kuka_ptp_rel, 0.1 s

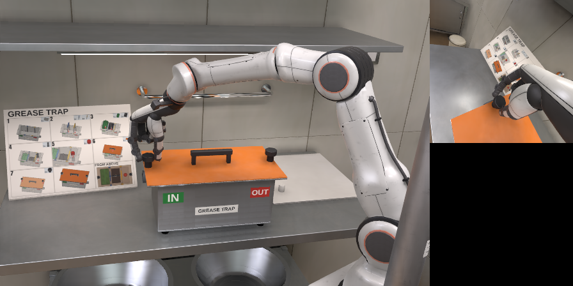R joints -18 20 87 -11 42 -11, 718 234 221, 0 0 -100, 95 30 0, 3, tips 0 48 177, 42 83 178, 9 63 98, -14 59 88, -31 57 79. Torso joints 518. Base. Camera -352 786 761, 74 -55 -38, -58 -81 5

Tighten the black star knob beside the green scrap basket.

GRIP(0.5)
SET_thumb({thumb_x 1.6, thumb_y -1.0, thumb_z -0.2})
SET_index({index_x -1.5, index_y 1.0, index_z 0.2})
